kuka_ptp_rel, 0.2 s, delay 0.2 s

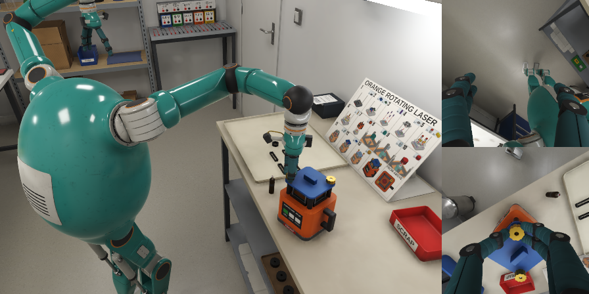R joints 99 31 98 108 83 97 37, 219 -598 184, 0 0 -100, 91 41 0, 16, tips 0 -17 145, 12 17 146, -12 16 146. L joints 129 94 -79 114 -51 111 -36, 300 300 390, 0 0 -100, 0 -100 0, 126, tips 0 75 145, 12 -74 147, -12 -74 147. Torso joints 484. Base. Camera -486 -869 772, 67 49 -55, 57 -82 -3

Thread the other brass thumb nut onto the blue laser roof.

R: PTP_REL {A1 -0.95, A2 -0.28, A3 -0.68, A4 0.22, A5 0.76, A6 1.12, A7 23.13}
R: GRIP(1.4)
L: PTP_REL {A1 0.01, A2 0.05, A3 0.01, A4 0.02, A5 0.01, A6 0.01, A7 -0.01}
